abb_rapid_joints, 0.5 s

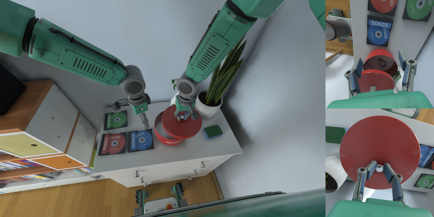R joints 123 -5 18 108 -40 -19 53, 442 -156 180, -1 -1 -100, 1 100 -1, 18. L joints 111 3 47 99 -71 -47 12, 445 35 210, 0 0 -100, 94 35 0, 86. Torso joints 488. Base. Head -9 52. Camera 120 -12 684, 61 -9 -79, -15 -99 0
T_ROB_R: MoveAbsJ [122.7,-5.1,17.6,108.4,-40.1,-19.5,53.1], vmax, fine, tool0;
T_ROB_R: g_MoveTo 18.5;
T_ROB_L: MoveAbsJ [110.6,3.0,47.2,99.4,-71.1,-47.5,11.8], vmax, fine, tool0;
T_ROB_L: g_MoveTo 85.9;
Set_torso [487.7];
Set_base [0.0,0.0,0.0];
Set_head [-8.6,51.7];

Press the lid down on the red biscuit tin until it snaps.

T_ROB_R: MoveAbsJ [115.5,-8.5,18.5,98.7,-38.8,-21.5,53.0], vmax, fine, tool0;
T_ROB_R: g_MoveTo 0.6;
T_ROB_L: MoveAbsJ [114.1,10.6,42.3,108.2,-75.1,-44.3,11.8], vmax, fine, tool0;
T_ROB_L: g_MoveTo 115.8;
